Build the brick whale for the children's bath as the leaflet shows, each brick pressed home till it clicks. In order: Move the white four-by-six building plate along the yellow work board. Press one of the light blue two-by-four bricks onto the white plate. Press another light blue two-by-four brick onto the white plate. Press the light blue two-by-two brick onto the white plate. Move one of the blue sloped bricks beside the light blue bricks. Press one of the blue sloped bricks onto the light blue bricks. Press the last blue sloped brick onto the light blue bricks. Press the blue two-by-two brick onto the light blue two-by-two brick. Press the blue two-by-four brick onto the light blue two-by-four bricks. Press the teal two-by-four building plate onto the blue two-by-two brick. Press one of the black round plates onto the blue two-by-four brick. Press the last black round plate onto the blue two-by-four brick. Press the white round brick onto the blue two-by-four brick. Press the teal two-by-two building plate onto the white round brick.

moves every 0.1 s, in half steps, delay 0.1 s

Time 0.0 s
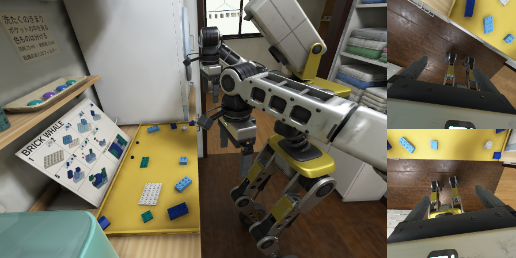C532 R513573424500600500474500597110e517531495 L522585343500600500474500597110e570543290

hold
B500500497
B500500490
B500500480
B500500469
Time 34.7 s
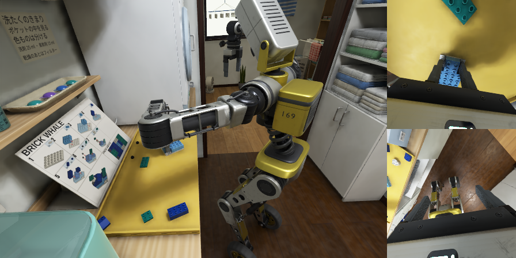C532 R548573500500600500567500575110e610532536 L459635423501600500449501586039e471566353

L512474525500510506486
L525488552500518508500
L535498573499524513489e470478571
L540500583497528514500e469474590
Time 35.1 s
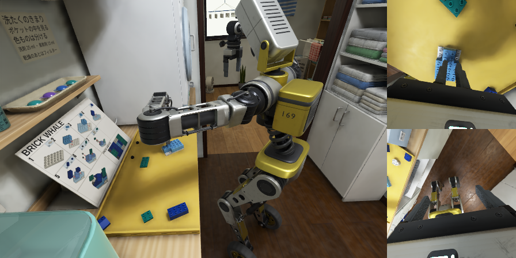C532 R548573500500600500567500575110e610532536 L461629429497600500456499590019e469564358

L541500584496530516493
L542500583496530516500
L541500584496528516500
L540500583496528516500
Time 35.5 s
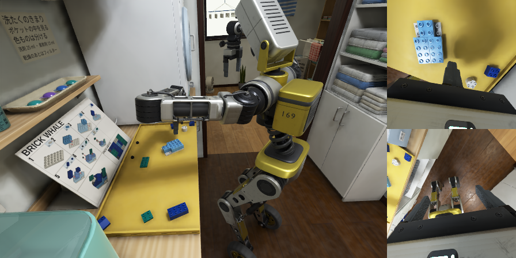C532 R548573500500600500567500575110e610532536 L470629447486599499476498597000e463559378

L541498584495528514500
L542498583496522510500e513488607
L542500583497512506500e519490599
L542500583500506503500
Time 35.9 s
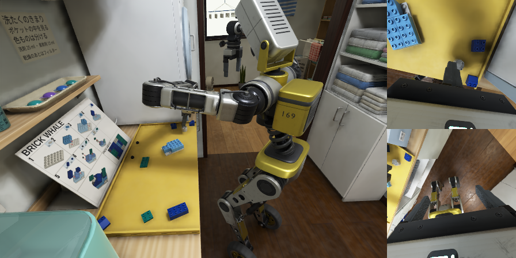C532 R548573500500600500567500575110e610532536 L480629465475597499496500600000e464557402

L542502580
L533502560
L520504536
L509508517
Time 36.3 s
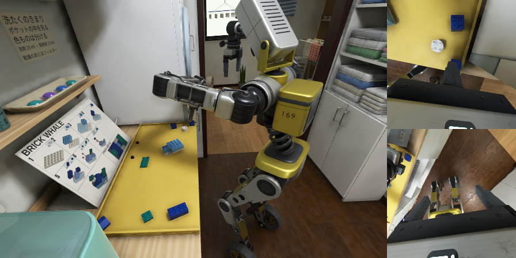C532 R548573501500600500567500575110e610532536 L488629481474597499498501600000e470557420

L503510506
L500508500
L499504499
L499502499
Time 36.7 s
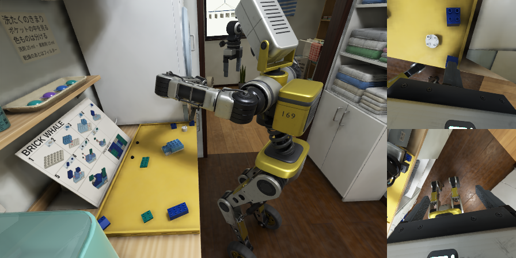C532 R548573500500600500567500575110e610532536 L490631483474597499498500600000e470558422

hold
hold
hold
L497508500
L497516500
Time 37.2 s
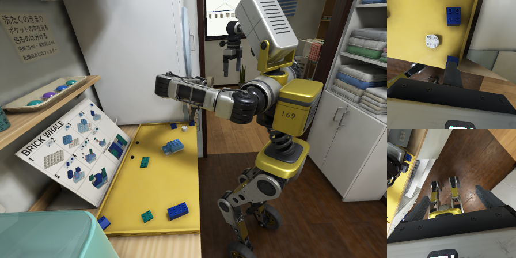C532 R548573500500600500567500575110e610532536 L489631483474597500498500600000e470558422

L497516500
L500512500
L500508500
L500506500
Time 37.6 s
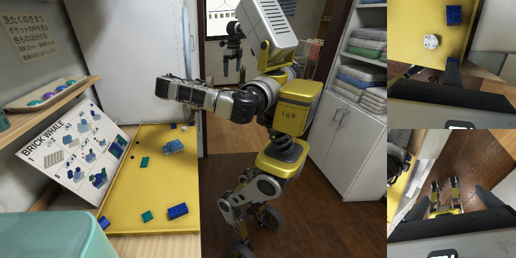C532 R548573500500600500567500575110e610532536 L489634483474597499498500600000e470560422

L500506497
L500506492
L500506480
L500506469
L501506465
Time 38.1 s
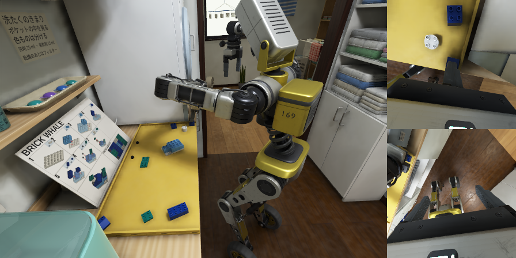C532 R548573501500600500567500575110e610532536 L489634482474597500498499600000e470560421

L502506466
L501510465
L501510467
L501508470
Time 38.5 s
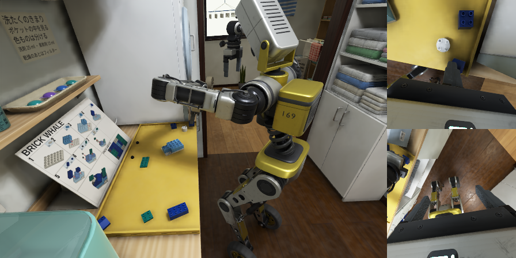C532 R548573500500600500567500575110e610532536 L489634475474596500498499600000e467559416

L501504473
L501500479
L500498486
L500492494
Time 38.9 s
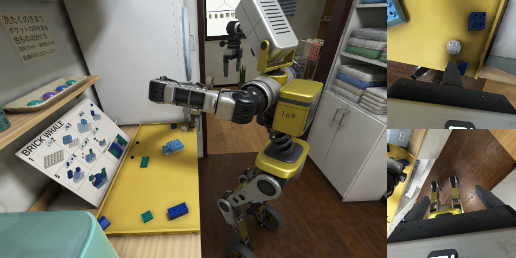C532 R548573500500600500567500575110e610532536 L489635469474597500498500600000e466559412

L499488499500500497540
L500488503500500489540
L500494506501500479540
L499496507501500470511
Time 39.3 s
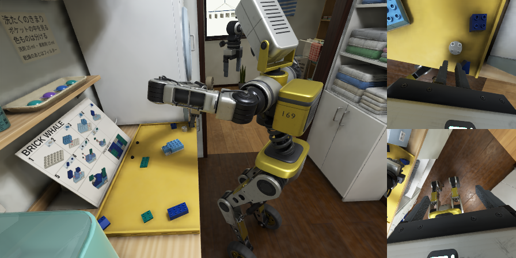C532 R548573500500600500567500575110e610532536 L489633468477597500498500600034e465559409

L499496507501500470500
L501496504500500477500
L503498503500500486500
L500500503
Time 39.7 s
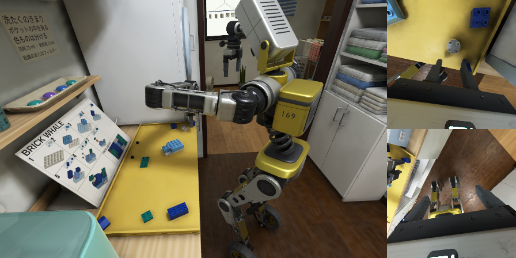C532 R548573500500600500567500575110e610532536 L489632470497600500498500600045e464562405

hold
hold
hold
hold
L501486499
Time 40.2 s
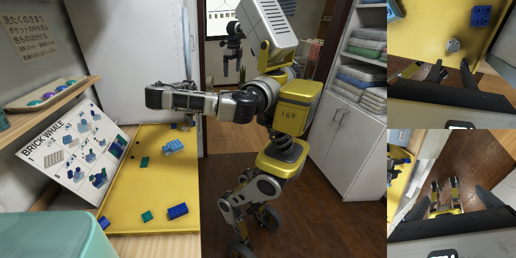C532 R548573500500600500567500575110e610532536 L489632470500600500498500600045e464562404

L503474500
L503476503504508504500e501482496
L503486503510518507500e501484493
L502498507517532517500
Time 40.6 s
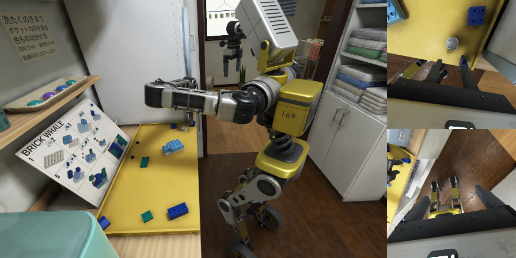C532 R548573500500600500567500575110e610532536 L490628470498600502502498600045e464560404

L503504511523546525500
L506506514526552531500
L506506514523552534500
L506506514522552538500
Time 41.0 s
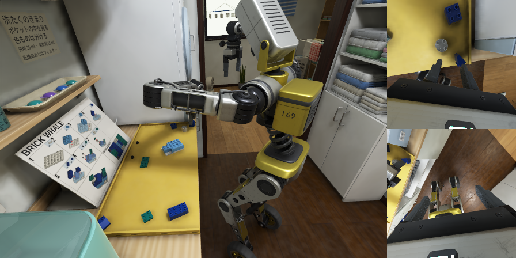C532 R548573500500600500567500575110e610531536 L490628473483596522537485592045e463559401

L506504514519550541500
L506502514516548544500
L504502513513544544500
L504502510510532535500
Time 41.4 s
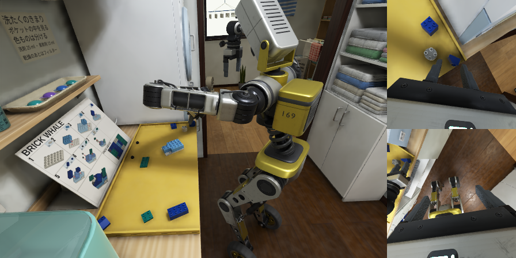C532 R548573500500600500567500575110e610531536 L492629476467584544571491570045e463559401

L503500506506520523500
L501500504503510511500
hold
L500500500
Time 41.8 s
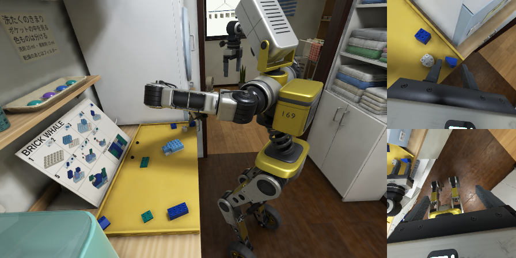C532 R548573500500600500567500575110e610531536 L492629477462576552581500559045e464560403

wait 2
L497506503
L494514506
L492524509
L490528513
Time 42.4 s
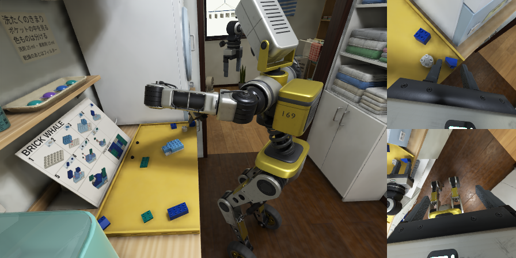C532 R548573500500600500567500575110e610531536 L492631477462577552580500559045e464561403

L489528514
L492524511
L496514507
L497506503
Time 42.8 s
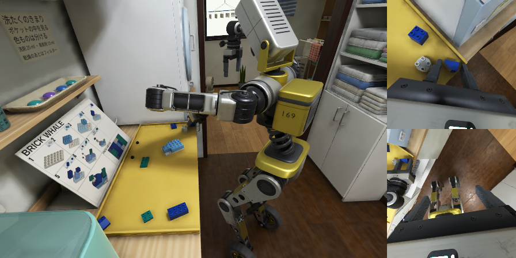C532 R548573500500600500567500575110e610531536 L490636480462577552580500559045e464565405

L499502501
L500502500500500500460
L500500500500500500460
L500500500500500500469
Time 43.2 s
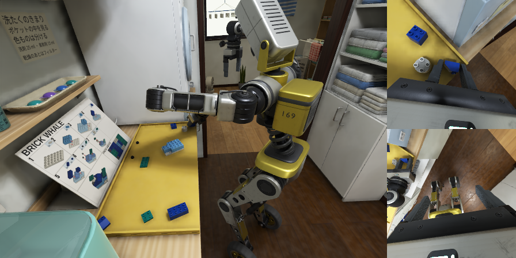C532 R548573500500600500567500575110e610531536 L489637480462577552580500560031e464565405

hold
L500498500
L500490500e501486501
L500480500
L503476500
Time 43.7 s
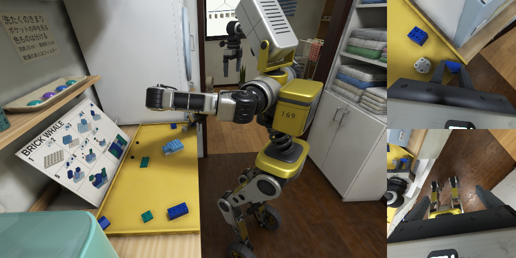C532 R548573500500600500567500575110e610532536 L489636480462576552580500560030e464564406

L500474500
L497476494494500497500
L496478487489500492500
L495482476477500483500
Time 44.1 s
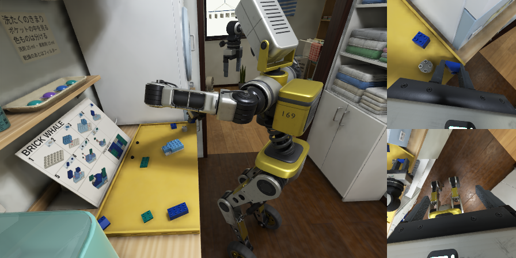C532 R548573500500600500567500575110e610532536 L489631480463579550580500559030e464560404

L494486463467498476500
L494490458463500472500
L495494456463500472500
L495500456464500471500
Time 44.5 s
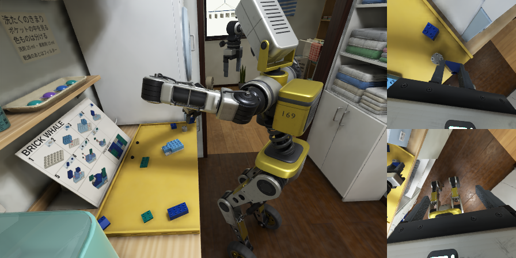C532 R548573500500600500567500575110e610532536 L488628472478593529580500559031e464553398

L495504456463500472500
L495506456463500472500
L498504456463500472500
L498502456463500472500
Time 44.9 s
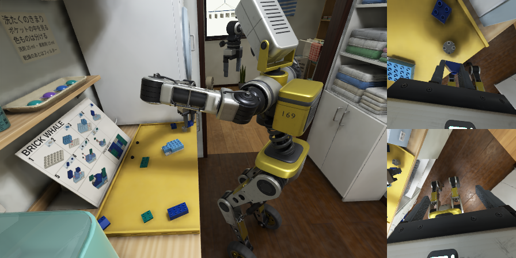C532 R548573500500600500567500575110e610532536 L486628463498600503580500559031e464552396

L496502458463500472500
L495506456463500472500
L495510456464500474500e500514523
L495516456464500474500
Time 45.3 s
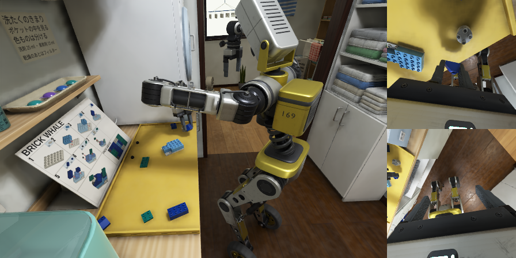C532 R548573500500600500567500575110e610532536 L486629453518595476580500559031e464556398

L495520459466500475500
L497522469473500479500
L495520482483500489500
L497516492493500496500
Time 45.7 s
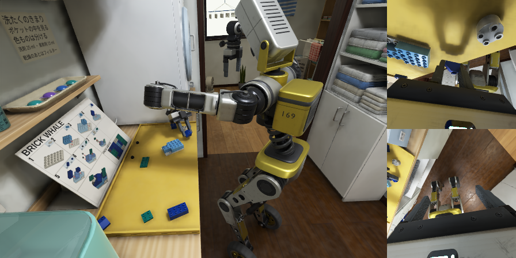C532 R548573500500600500567500575110e610532536 L485633446534583456580499560031e464561403

L500512497497500500500
hold
hold
hold
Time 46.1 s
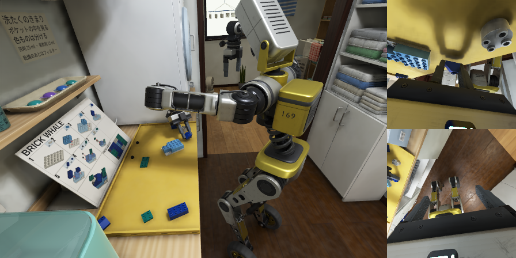C532 R548573500500600500567500575110e610532536 L484635445534582454580500560031e464563404

L500508500
L500516500
L500516500
L500510500
hold
